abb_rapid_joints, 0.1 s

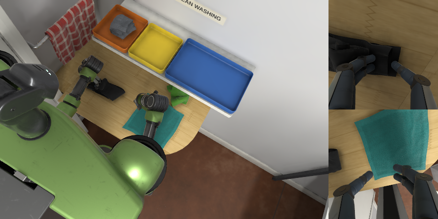R joints -16 -6 124 35 -96 127, 400 -64 148, 0 0 -100, -17 -98 0, 45, tips 0 -32 146, 12 30 147, -12 30 147. L joints 6 -3 101 -36 -98 -91, 433 311 21, 2 -8 -100, -17 98 -8, 36, tips 0 27 146, 12 -26 147, -12 -26 147. Torso joints 678. Base. Camera 15 -260 1284, 37 9 -93, 50 -86 11
T_ROB_R: MoveAbsJ [-16.0,-6.0,124.3,35.4,-96.4,127.0], vmax, fine, tool0;
T_ROB_R: g_MoveTo 44.7;
T_ROB_R: Set_thumb [0.0,-31.7,145.6];
T_ROB_R: Set_index [11.5,30.0,146.6];
T_ROB_R: Set_middle [-11.5,30.2,146.8];
T_ROB_L: MoveAbsJ [6.1,-3.1,100.5,-35.6,-97.9,-91.3], vmax, fine, tool0;
T_ROB_L: g_MoveTo 35.7;
T_ROB_L: Set_thumb [0.0,26.9,145.7];
T_ROB_L: Set_index [11.5,-25.9,146.7];
T_ROB_L: Set_middle [-11.5,-26.0,146.6];
Set_torso [677.6];
Set_base [0.0,0.0,0.0];

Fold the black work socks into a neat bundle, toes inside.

T_ROB_R: MoveAbsJ [-16.0,-6.0,124.2,35.4,-96.4,127.0], vmax, fine, tool0;
T_ROB_R: Set_thumb [0.0,-31.8,145.6];
T_ROB_R: Set_index [11.5,30.3,146.7];
T_ROB_R: Set_middle [-11.5,30.5,146.8];
T_ROB_L: MoveAbsJ [6.1,-3.2,100.1,-35.6,-97.5,-91.0], vmax, fine, tool0;
T_ROB_L: g_MoveTo 35.6;
T_ROB_L: Set_thumb [0.0,27.1,145.8];
T_ROB_L: Set_index [11.5,-26.3,146.7];
T_ROB_L: Set_middle [-11.5,-25.6,146.8];
Set_base [0.1,0.0,0.0];
